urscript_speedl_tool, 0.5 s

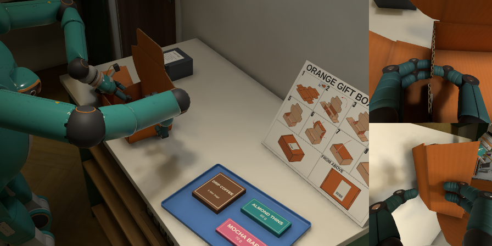R -111 848 1166, -35 70 63, -33 -72 62, 47, tips 0 -32 130, 12 30 131, -12 34 130. L -218 926 1410, 64 70 31, 47 -4 -88, 0, tips 0 9 129, 12 -6 130, -12 -6 130. Base. Camera 947, -1 60 80, 100 1 0

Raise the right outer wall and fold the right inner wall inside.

speedl(in_tool([0.003, 0.035, 0.094, 0.34, 0.00, 0.00]), a=5) # right
rq_move(152) # right
set_thumb([0.000, 0.001, -0.002]) # right
set_index([0.000, 0.000, 0.000]) # right
set_middle([0.000, -0.007, 0.002]) # right
speedl(in_tool([0.000, 0.000, 0.000, 0.00, 0.00, 0.00]), a=5) # left
rq_move(255) # left
set_thumb([0.000, 0.000, 0.000]) # left
set_index([0.000, 0.000, 0.000]) # left
set_middle([0.000, 0.000, 0.000]) # left
set_base([0.000, 0.000, 0.000])
